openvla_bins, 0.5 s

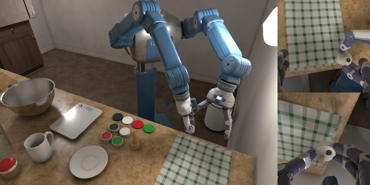R 212 143 763, 32 85 42, 22 -50 84, 29, tips 0 -22 145, 12 25 146, -12 24 147. L 266 123 707, -29 90 32, -78 -41 47, 126, tips 0 75 145, 12 -74 147, -12 -74 147. Camera 658, -3 -81 -58

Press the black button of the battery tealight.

128 128 128 128 128 128 27 128 128 128 128 128 128 128 128 128 131 148 142 128 128 128 255 128 128 128 128 128 128 128 128 128
